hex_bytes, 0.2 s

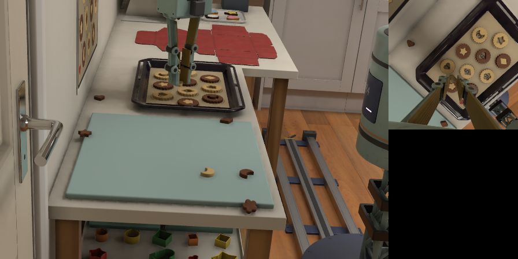R 1 529 1619, 0 100 -1, 78 1 63, 24. Camera 1399, 3 39 92, 100 -7 0

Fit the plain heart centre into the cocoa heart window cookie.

90991F7FB7EE8129CDDF8
